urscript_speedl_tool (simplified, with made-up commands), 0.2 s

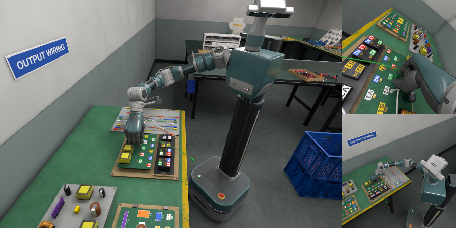R -112 568 630, 12 99 -7, -15 -5 -99, 3, tips 16 33 125, 16 60 126, 6 43 74, -10 40 66, -22 39 60. Base. Camera 1425, 3 54 84, 100 -5 0

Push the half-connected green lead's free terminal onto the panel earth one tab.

speedl(in_tool([0.005, 0.001, -0.049, 0.00, 0.00, 0.00]), a=5)
rq_move(236)
set_thumb([0.003, -0.017, -0.001])
set_index([0.001, 0.020, 0.000])
set_middle([0.000, 0.000, 0.000])
set_ring([0.000, 0.000, 0.000])
set_little([0.000, 0.000, 0.000])
set_base([0.000, 0.000, 0.00])
